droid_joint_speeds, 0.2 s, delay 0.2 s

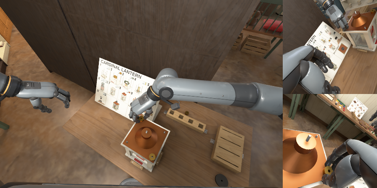R joints 56 54 -71 123 91 -54 -37, 392 5 1068, -1 -1 -100, -32 95 -1, 16, tips 17 30 123, 25 63 125, 6 61 124, -14 43 56. L joints 94 124 -122 120 -47 46 104, 384 329 1168, 0 1 -100, -50 87 1, 45, tips 17 -16 123, 26 -77 125, 6 -77 125, -13 -40 66. Torso joints 853. Base. Head 1 53. Camera 123 1 1600, 61 1 -80, 2 -100 0

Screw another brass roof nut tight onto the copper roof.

[-0.83, -0.19, 0.15, 0.32, -2.26, -0.57, 2.54, 0.99, 0.000, 0.000, 0.000, 0.000, 0.000, 0.000, 0.000, 0.000, 0.000, 0.000, 0.000, 0.000, -0.01, 0.01, -0.02, 0.00, 0.01, -0.01, -0.03, 0.54, 0.000, 0.000, 0.000, 0.000, 0.000, 0.000, 0.000, 0.000, 0.000, 0.000, 0.000, 0.000, 0.007, 0.000, 0.000, 0.00, 0.00, 0.00]
